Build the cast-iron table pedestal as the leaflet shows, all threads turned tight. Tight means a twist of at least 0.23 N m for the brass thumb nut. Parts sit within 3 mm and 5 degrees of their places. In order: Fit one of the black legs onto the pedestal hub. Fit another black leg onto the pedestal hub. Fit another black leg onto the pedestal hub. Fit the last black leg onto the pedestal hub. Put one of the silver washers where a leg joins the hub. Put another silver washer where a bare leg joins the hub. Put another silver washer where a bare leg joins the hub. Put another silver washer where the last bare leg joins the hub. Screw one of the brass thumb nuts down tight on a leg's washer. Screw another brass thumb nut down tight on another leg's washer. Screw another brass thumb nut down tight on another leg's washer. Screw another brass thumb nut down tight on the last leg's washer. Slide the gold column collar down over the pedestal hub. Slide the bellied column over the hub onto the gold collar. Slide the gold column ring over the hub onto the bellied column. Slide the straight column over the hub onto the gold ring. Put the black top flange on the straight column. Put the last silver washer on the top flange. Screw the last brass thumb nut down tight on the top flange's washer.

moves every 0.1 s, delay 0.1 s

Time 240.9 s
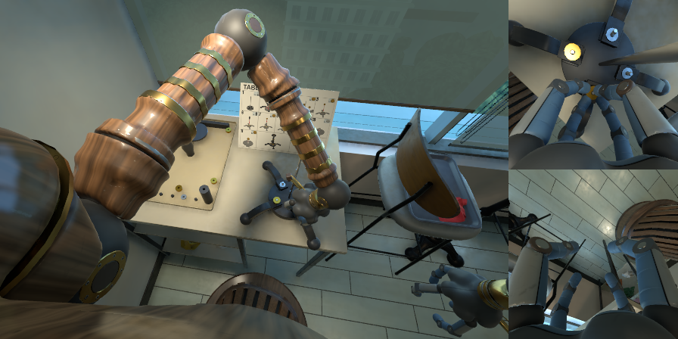C557 R637691260500600500405500531080t500450679i550500679m500550679r450500679e653571169 L540691335488595528503472596014t500514676i521500678m500481677r481502677e490555367

hold
Lt500499499i494500497m500505497r506499497
Lt500501500i500500501m500501500r501500500
Li501500500m500499500r499500500
Lt500502501i501500500m500498500r499500500
Lt500503501i502500500m500498500r498500500
Lt500504501i503500500m500497500r498500500
Lt500506501i504500499m500497500r497500499
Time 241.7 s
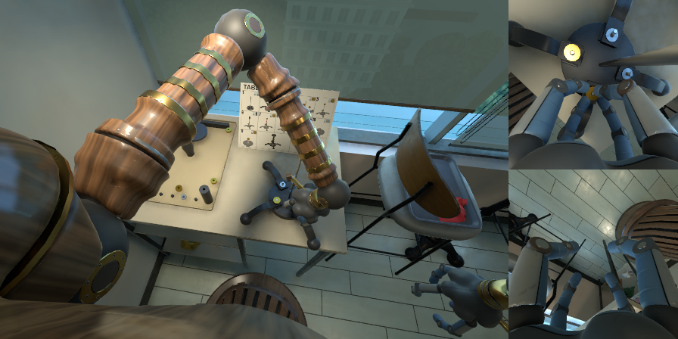C557 R637691260500600500405500531080t500450679i550500679m500550679r450500679e654571169 L540691335488595528503472596017t500514675i523499679m500478677r478502678e490555366

Lt500507502
Lt500507503i500501500m500499500r499500500
Lt500507504i499500501m500501500
L499499499501489497500e490515505
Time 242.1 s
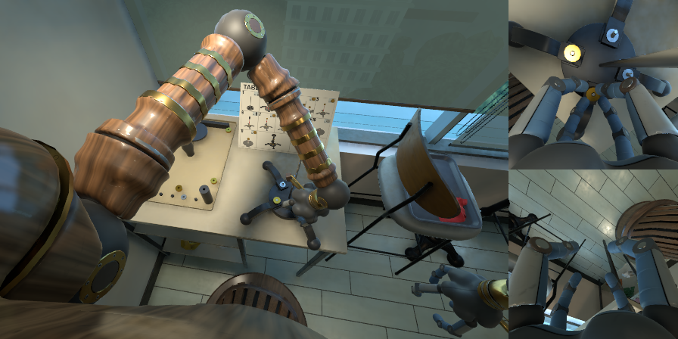C557 R637691259500600500405500531080t500450679i550500679m500550679r450500679e654571169 L540691335487595528503472596025t500520676i526500678m500476677r476502677e490555366

L499494497503471492500t500502501i499500500r501500500e479524510
L499492498506459488500r500499500
L500494499507454486500t500501500i501500500m500498501r499499501
L499498499507453486500t500502501r498498501e487522504
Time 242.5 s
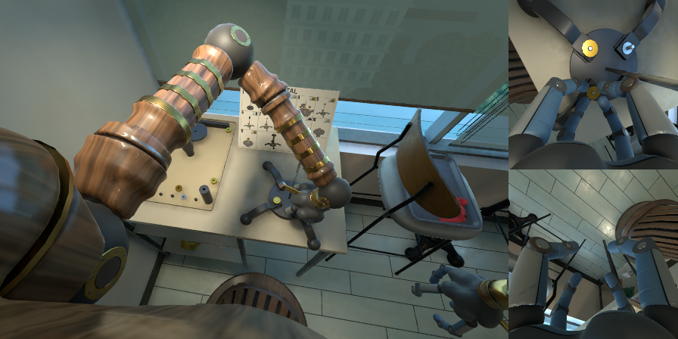C557 R637690259500600500405500531080t500450679i550500679m500550679r450500679e654571169 L540689334487595528456469585027t500523677i525500678m500477677r476502677e483562369

L499500499506453486500t500502501m500498501
L499500499506453486500t500502501m500498501e488523502
L499500500507453487500
L499500500507453487500e488524501
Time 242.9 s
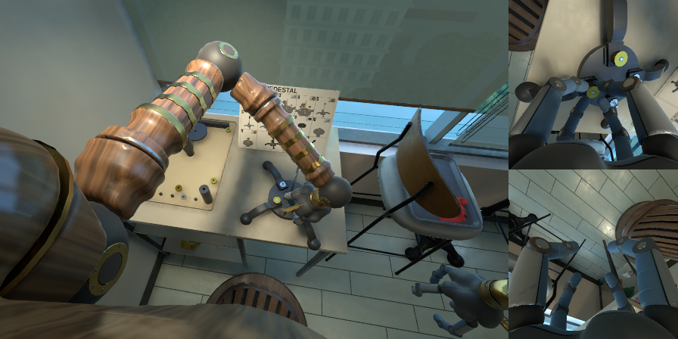C557 R637690259500600500405500531080t500450679i550500679m500550679r450500679e654571169 L540689334487595527407479530031t500525678i526500678m500474679r475500678e476572371

L499500499506452486500
L499500499507452485500r499500500e486527499
L498500499507451485500i501500500
L498499499507452486500e490525496
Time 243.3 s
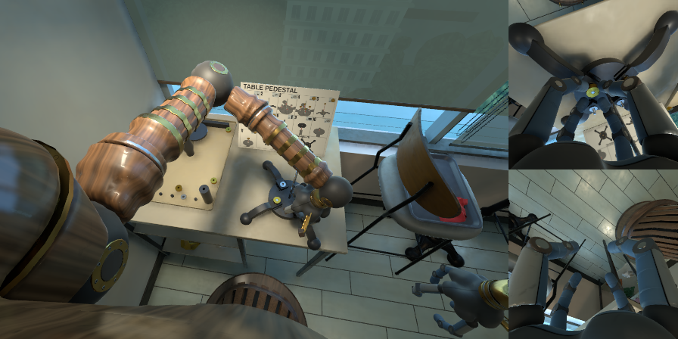C557 R637690259500600500405500531080t500450679i550500679m500550679r450500679e654571169 L540689334487595527410500457032t500526679i526500678m500474679r474500678e470583371

L499500499507455487500e494517497
L500500500506459488500
L499500499506458488500e489525495
L498499499507455486500
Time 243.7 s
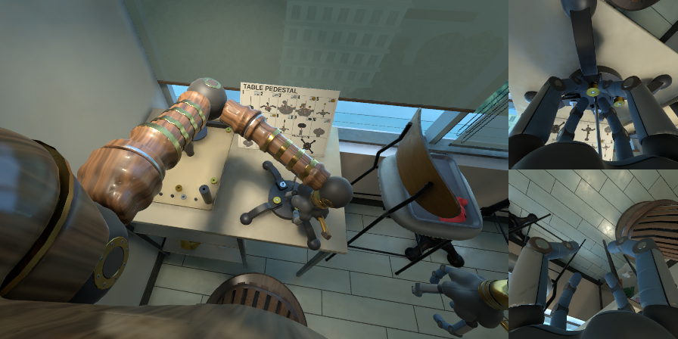C557 R637690259500600500405500531080t500450679i550500679m500550679r450500679e654571169 L540689334487595527459520411032t500526679i527500679m500474679r474500678e465594370

L498501500507452486500e487533490
L498505501507451486500
L498506501506462489500e490528489
L498503500503483494500
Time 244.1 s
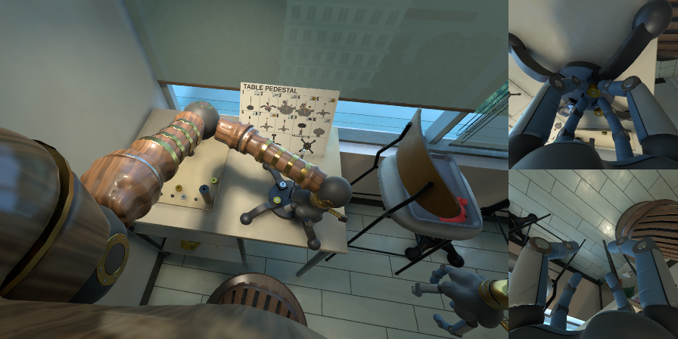C557 R637690259500600500405500531080t500450679i550500679m500550679r450500679e654571169 L540690335487595527532530410032t500526679i527500679m500474679r474500678e459608365

L499500500
L499500499500500500500
hold
hold
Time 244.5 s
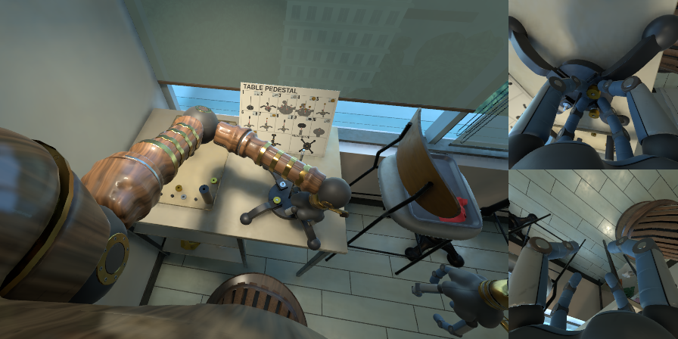C557 R637690259500600500405500531080t500450679i550500679m500550679r450500679e654571169 L540691335487595528540531414032t500526679i527500679m500474679r474500678e457611364

L498501500t500496500i496500500m500505500r504500500
L498502500500504500500
L498501500497521505500t500495500i496500500m500505500r504500500
L498500500494540511500t500501500i495500500m500502500r504500500e512470512
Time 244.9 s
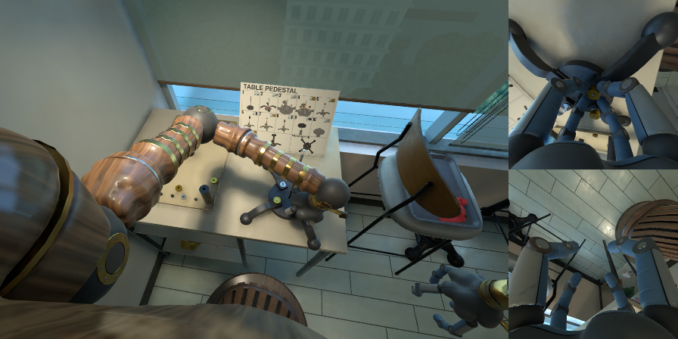C557 R637690259500600500405500531080t500450679i550500679m500550679r450500679e654571169 L540691335488595528534530411026t500523679i524500679m500477679r477500679e457611364

L498500500494548514500i495500500m500500499r504500500
L499500500494550515500i500501500r505500500e518465510
L498500499493550515500t500497499i496501498m500505498r503499498e519464508
L498500499493549514500t500493497i491501495m500510496r508499495
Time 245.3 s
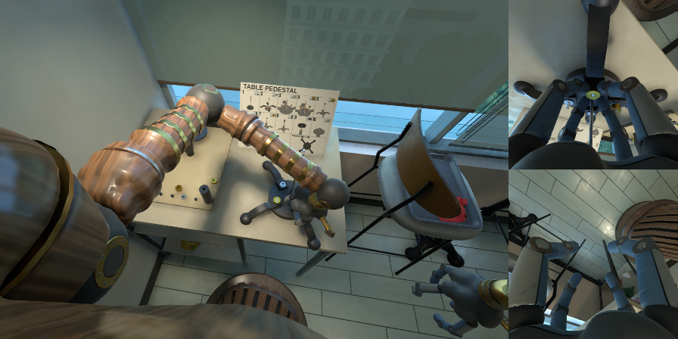C557 R637690259500600500405500531080t500450679i550500679m500550679r450500679e654571169 L540691335488595528460521411027t500524679i523499680m500477679r479501680e463598369

L499499499493549514500t500490495i485502492m500515493r513499492e517470504
L498499499493549515500t500491496
L498499499493549515500m502514493e519470501
L498499499493549515500m502513494
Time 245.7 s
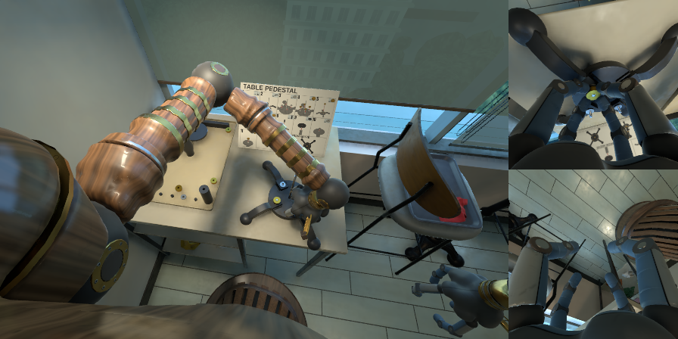C557 R637690259500600500405500531080t500450679i550500679m500550679r450500679e653571169 L540691335488595528407499463022t500522678i521498678m499480678r479501679e470584371

L498499499494548514500r513498493e517473499
L497500500494547514500t500491495m502511495
L497500500494547515500e519476496
L497500500494547515500
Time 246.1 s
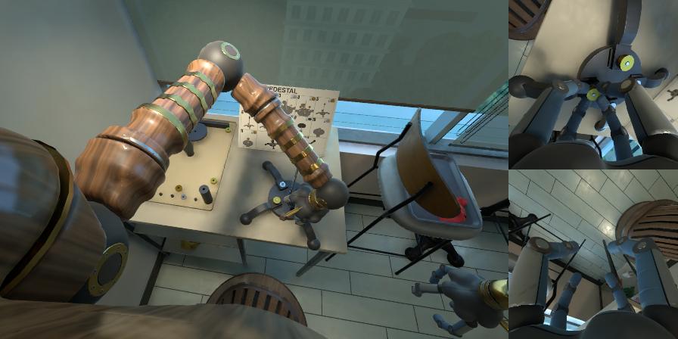C557 R637690259500600500405500531080t500450679i550500679m500550679r450500679e653571169 L540691335488595528409479535021t500522679i521498678m499481677r480502678e477572371

L497501500494547514500e516481495
L497501500494547514500
L497501501494547515500r511497494e516482494
L497502501494546515500
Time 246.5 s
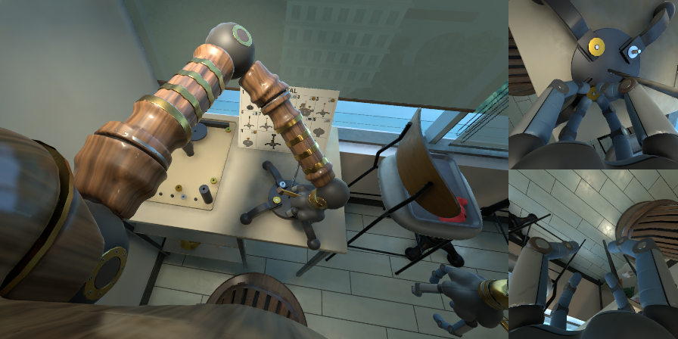C557 R637690260500600500405500531080t500450679i550500679m500550679r450500679e653571169 L540691335489595528462470587018t500519677i521499678m499481677r480502678e483562369

L497502501496534511500m501512495r512498494e513489494
L497502501498515505500
hold
hold
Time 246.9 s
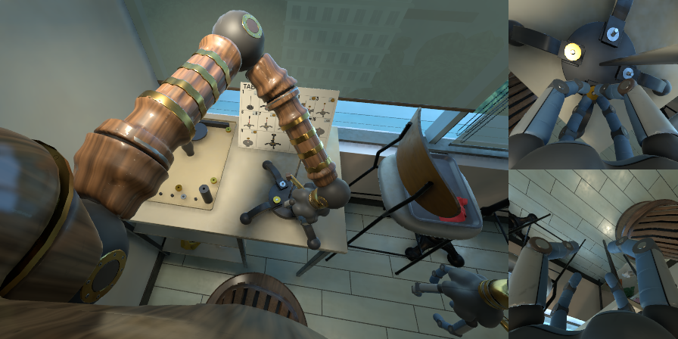C557 R636690260500600500405500531080t500450679i550500679m500550679r450500679e653571169 L540690335488595528503473596015t500516675i521499678m499482678r480503677e488555367

hold
Lt500499500i489501494m501509495r509497495
Lt500504501i497501497m501501498r502497498
Lt500510503i504501500m501494501r495497501
Lt500511504i506501501m501492502r493498502
Lt500512505i507501502m501492502r493498502
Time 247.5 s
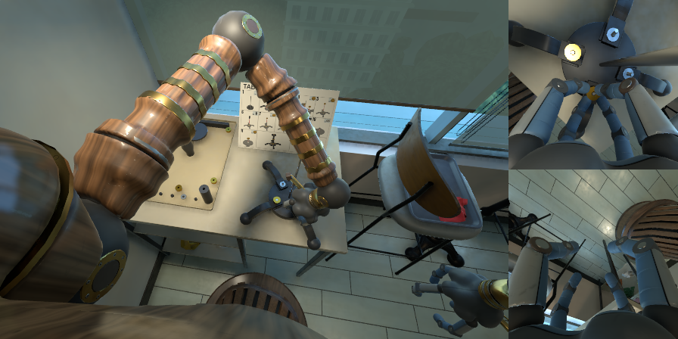C557 R637690260500600500405500531080t500450679i550500679m500550679r450500679e654571169 L540691335487595528503473596023t500520676i523500678m499478678r477501678e488556367

Li504500501m501494501
L499496498502487496500t500501500m500497500r499500500
L500491497504468490500e491507504
L500491497506456487500e489511505
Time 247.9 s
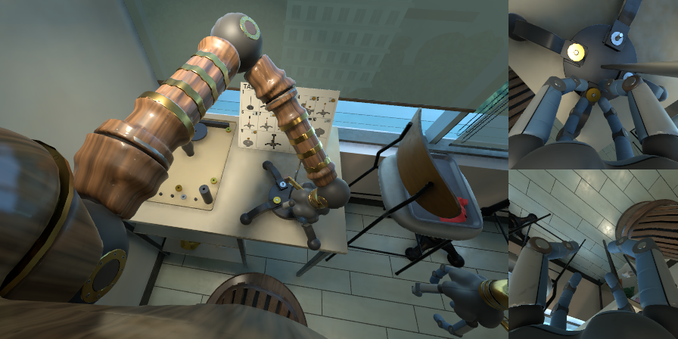C557 R637690259500600500405500531080t500450679i550500679m500550679r450500679e653571169 L540690335487595527487471595037t500528679i528500679m500472679r472500679e487557367

L499496499506453487500m500501500e489516505
L498500500506452486500e487519505
L499500500507452486500
L498500500507453486500
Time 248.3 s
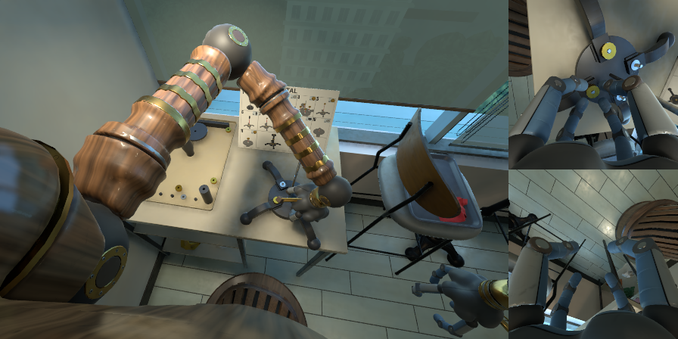C557 R637690259500600500405500531080t500450679i550500679m500550679r450500679e654571169 L540688335487595527423473558035t500528679i528500679m500473679r472500679e482562370

L499500499506453486500e486524503
L499500499506453486500
L499500500507453486500e488523501
L499500499507453486500
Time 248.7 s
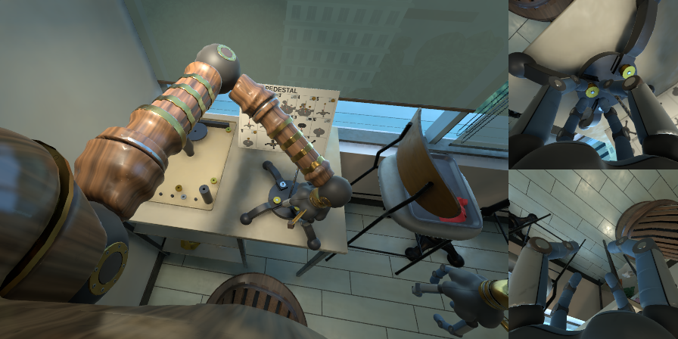C557 R637690259500600500405500531080t500450679i550500679m500550679r450500679e654571169 L540689335487595527401490489035t500528679i528500679m500473679r472500679e475573371

L498499499506453486500e487526499
L498500499506453486500
L499500500507453486500e487528497
L498502500507452486500
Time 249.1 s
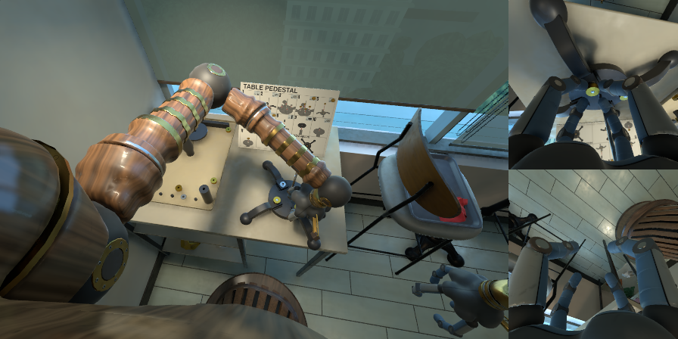C557 R637690259500600500405500531080t500450679i550500679m500550679r450500679e654571169 L540689334488595527434512426035t500528679i528500679m500473679r472500679e468585371

L498505501506453486500e486532493
L498506501505466490500e491524494
L498502500503485496500e498510497
L499500499
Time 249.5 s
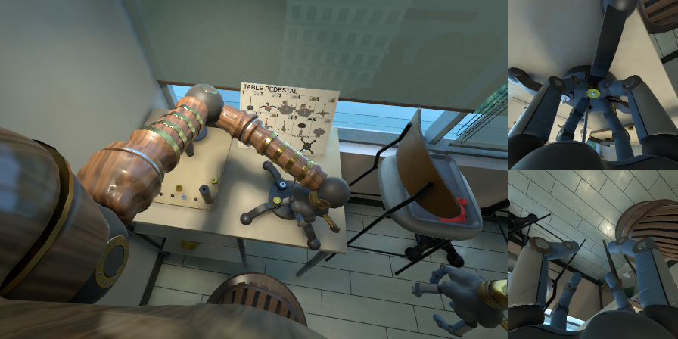C557 R637690259500600500405500531080t500450679i550500679m500550679r450500679e654571169 L540691335487595527488526404035t500528679i528500679m500473679r472500679e463598369

hold
Li499500500r501500500
L499500499t500495500i495500500m500505500r505500500
L499501499r505500500
L499502499498512503500t500495500i494500500m500505500r506500500
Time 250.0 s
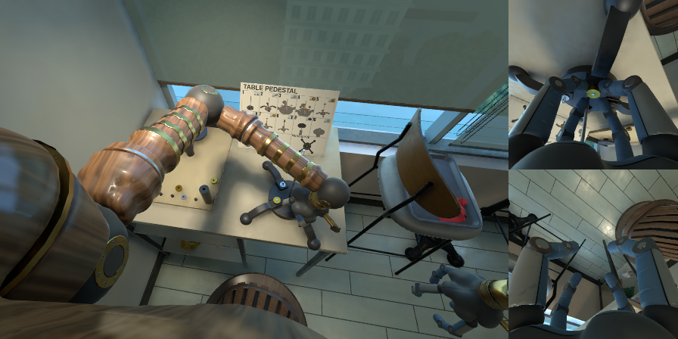C557 R637690259500600500405500531080t500450679i550500679m500550679r450500679e654571169 L540691335487595528489526404033t500526679i526500679m500474679r474500679e463598369

L499501500496530508500t500500499i494500500m500505500r506500500e510480505
L499500500495542512500t500499500i498500499m500501500r501500499
L498500500494545513500t500495498i494501496m501505497r506499496e515470505
L498500500493545513500t500491496i489501493m501509494r511499493
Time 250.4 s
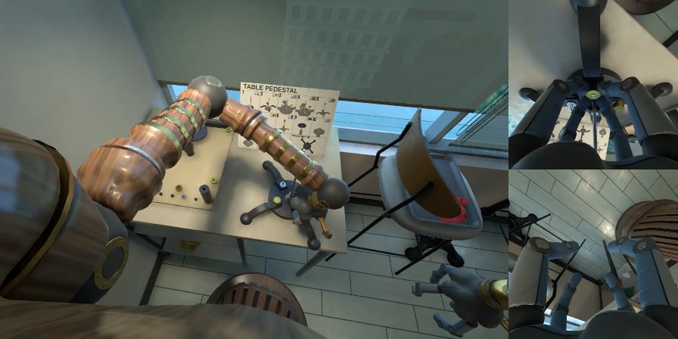C557 R637690259500600500405500531080t500450679i550500679m500550679r450500679e654571169 L540691335488595528451519415027t500524679i523499680m499478680r477501680e466591370

L498499500494544513500t500490495i486502493m501513493r514499493e515473502
L498499499494544513500
L498499499494545513500e517475499
L498499500494545513500
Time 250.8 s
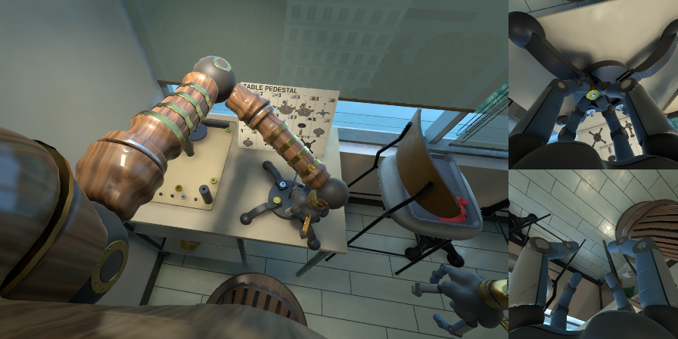C557 R637690259500600500405500531080t500450679i550500679m500550679r450500679e654571169 L540691335488595528406498465023t500522678i522500679m500479678r479500678e472579371

L498499500494545514500m501510495e517478497
L498500500494545514500e518478496
L498500500494545513500
L497500500495545513500e516481495
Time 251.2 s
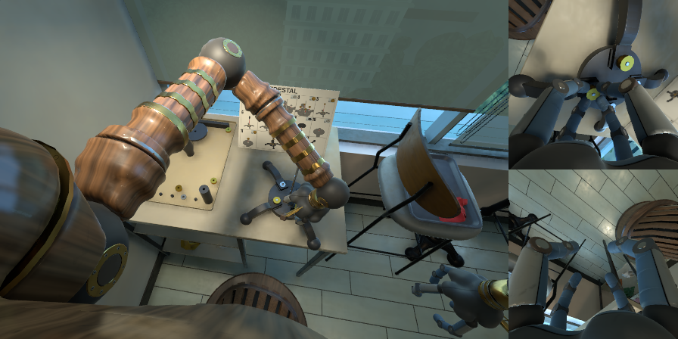C557 R637690259500600500405500531080t500450679i550500679m500550679r450500679e654571169 L540691335488595527408479534022t500522679i522499679m500480677r479501678e479568370

L497501500495544513500
L497501500496532511500i486503493m502509497e512486496
L497501501498515505500
Lt500496498i486504493m503511495
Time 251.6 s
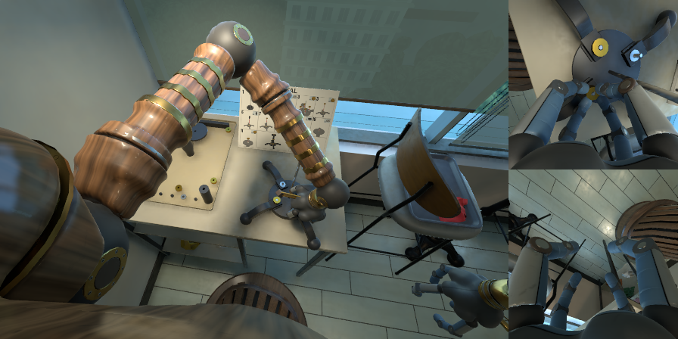C557 R637690259500600500405500531080t500450679i550500679m500550679r450500679e653571169 L540691335488595528449470581018t500517676i522496679m497480677r480503678e485560369

hold
hold
Lt500499500i489504494m504508496r510496495
Lt500504502i496504497m504502499r502496498
Lt500509503i503504499m504495501r495496500
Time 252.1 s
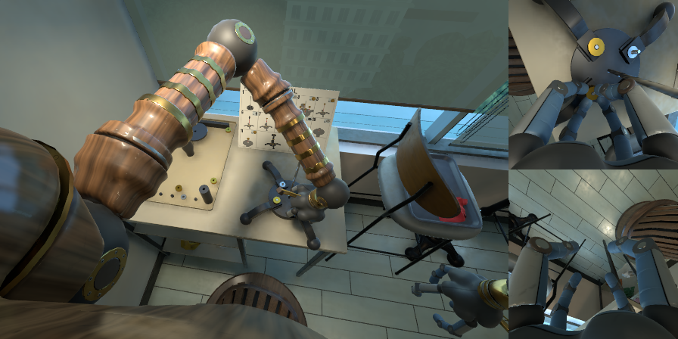C557 R636690260500600500405500531080t500450679i550500679m500550679r450500679e653571169 L540691335488595528453470583016t500516676i522496679m496480677r480504678e485560369

Lt500511503i505504500m504493502r493496501
Lt500511503i505504500m504493501r493498501
L498501500500499500500m502495501
L499498500501489497500m500498500r499500500
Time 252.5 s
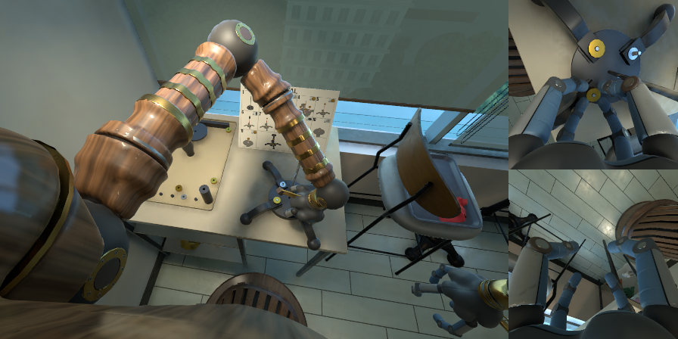C557 R637690259500600500405500531080t500450679i550500679m500550679r450500679e654571169 L540691335488595528453470583033t500526678i527500678m500473678r473500679e485560368

L500494500503474493500t500504501e493507503
L499494499504465490500t500500501m499500500e490509504
L499497498504463489500t500498499i499500500e488516504
L499500499505463489500t500498499m500501500
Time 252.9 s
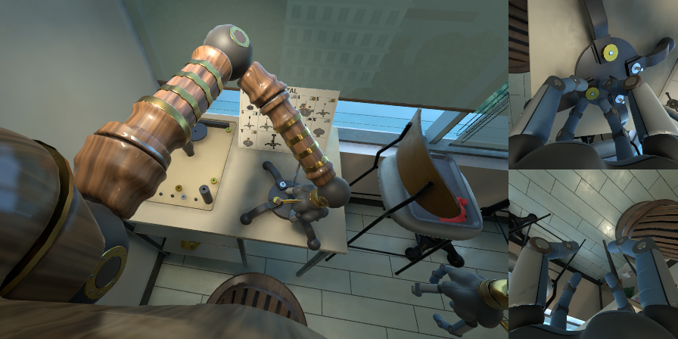C557 R637690259500600500405500531080t500450679i550500679m500550679r450500679e653571169 L540690335487595527421473556038t500529680i528501678m500472679r472500679e482563369

L498503500505463489500e490521502
L499503501502468490500
L499502501497477491500
L498501501494484492500e473508507
